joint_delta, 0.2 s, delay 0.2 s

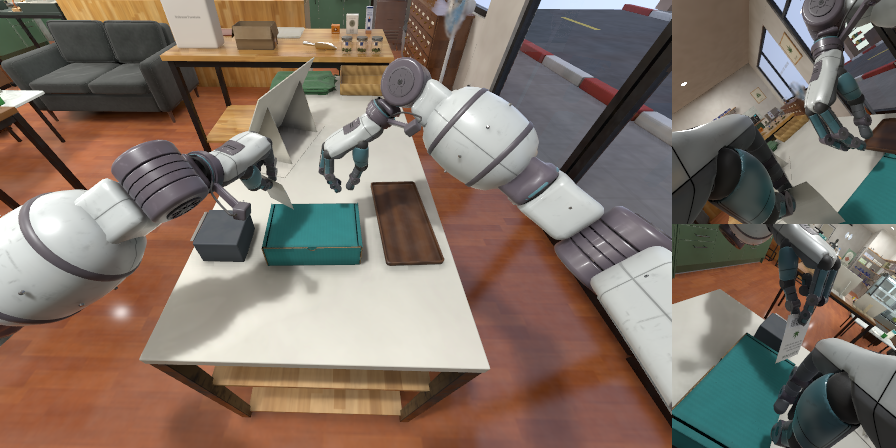R joints 91 31 -54 92 90 -82 -39, 739 -20 962, 0 0 -100, -1 100 0, 10, tips 21 43 153, 30 73 155, 6 74 155. L joints 65 52 -37 134 25 -66 41, 691 147 1014, 47 -10 -88, -82 32 -48, 0, tips 21 -49 153, 25 -65 155, 9 -56 79. Torso joints 421. Base. Head 0 47. Camera 221 0 1373, 68 0 -73, 0 -100 0

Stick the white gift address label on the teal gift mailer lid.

R500500500501500500501499t500500500i500500500m500500500 L484354414532184308609501t500494498i501506498m500500500 B500500500 E499500
